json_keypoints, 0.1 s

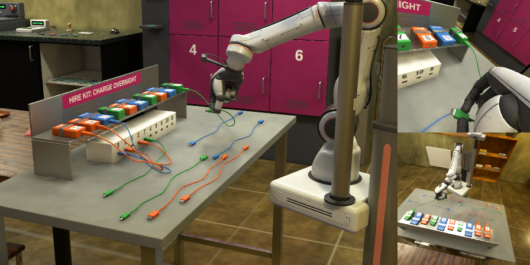R 504 117 922, 12 16 -98, 80 -60 0, 2, tips 24 50 154, 26 82 157, 9 64 89, -14 60 80, -31 59 72. Base. Camera -864 1466 1401, 70 -66 -28, -68 -73 0
{"arm": {"points": [489.5, 97.8, 1039.1, 495.7, 123.6, 921.5, 513.2, 110.4, 921.6], "thumb": [24.4, 49.7, 153.9], "index": [26.3, 82.1, 156.5], "middle": [9.1, 64.0, 88.8], "ring": [-14.0, 60.5, 79.5], "little": [-31.2, 59.3, 72.5]}, "base": [0.0, 0.0, 0.000]}

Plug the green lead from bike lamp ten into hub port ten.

{"arm": {"points": [515.5, 111.6, 1069.4, 525.6, 137.1, 952.1, 539.8, 123.1, 952.0], "thumb": [27.5, 74.0, 141.2], "index": [30.6, 58.6, 141.6], "middle": [9.1, 64.0, 88.7], "ring": [-14.2, 60.7, 79.3], "little": [-30.7, 59.3, 72.5]}, "base": [0.0, 0.1, 0.000]}
